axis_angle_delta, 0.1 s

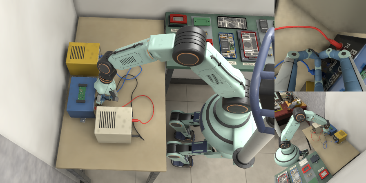R 530 35 839, 13 23 -96, 97 16 17, 4, tips 0 -12 132, 9 0 132, -8 -3 131. Base. Camera 325 506 1995, 4 -42 -91, -99 -15 3

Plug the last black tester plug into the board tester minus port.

position: 0.2 0.0 -0.1; rotation: -0.16 -0.87 -0.46 0.3; gripper: 0.0; thumb: 0.0 0.9 -0.4; index: -1.0 0.0 -0.6; middle: 0.9 0.2 -0.5
base: 0.0 0.0 0.0
